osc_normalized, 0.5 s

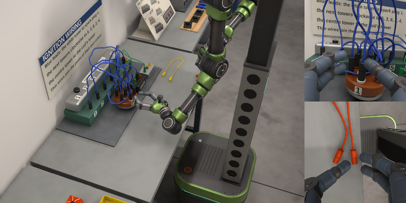R 174 -123 44, -4 0 -100, -100 -3 4, 14, tips 0 -16 144, 12 15 146, -12 16 146. L 394 317 136, 98 -10 16, -10 -99 0, 28, tips 0 23 146, 12 -22 147, -12 -22 147. Base. Camera -205 1598 1420, 28 -68 -68, -93 -38 0

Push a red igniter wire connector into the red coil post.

[0.003, -0.022, -0.175, 0.000, 0.000, 0.000, 0.80, 0.000, -0.003, 0.012, 0.000, 0.003, 0.006, 0.000, 0.001, 0.006, 0.000, 0.000, 0.000, 0.000, 0.000, 0.000, 0.57, 0.000, 0.000, 0.000, 0.000, 0.000, 0.000, 0.000, 0.000, 0.000, 0.000, 0.000, 0.000]
